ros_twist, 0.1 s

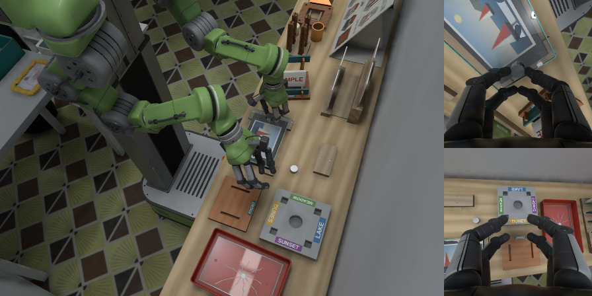R 469 -216 191, 55 -15 -82, -5 -99 15, 32, tips 19 -24 147, 18 23 147, -18 24 147, -18 -23 147. L 403 85 51, 3 4 -100, -79 61 0, 20, tips 18 17 147, 18 -19 147, -18 -7 143, -18 7 143. Base. Camera 596 -561 986, -28 42 -86, 92 39 -11

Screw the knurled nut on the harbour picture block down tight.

right_twist: {linear: {x: 0.000, y: 0.000, z: 0.000}, angular: {x: 0.00, y: 0.00, z: 0.00}}
right_gripper: {position: 0.032}
right_thumb: {thumb_x: 0.000, thumb_y: 0.000, thumb_z: 0.000}
right_index: {index_x: 0.000, index_y: 0.000, index_z: 0.000}
right_middle: {middle_x: 0.000, middle_y: 0.000, middle_z: 0.000}
right_ring: {ring_x: 0.000, ring_y: 0.000, ring_z: 0.000}
left_twist: {linear: {x: 0.015, y: -0.034, z: -0.001}, angular: {x: 0.02, y: 0.00, z: -2.21}}
left_gripper: {position: 0.005}
left_thumb: {thumb_x: 0.000, thumb_y: 0.011, thumb_z: 0.011}
left_index: {index_x: 0.000, index_y: -0.014, index_z: 0.011}
left_middle: {middle_x: 0.000, middle_y: -0.016, middle_z: 0.012}
left_ring: {ring_x: 0.000, ring_y: 0.026, ring_z: 0.012}
cmd_vel: {linear: {x: 0.000, y: 0.000}, angular: {z: 0.00}}
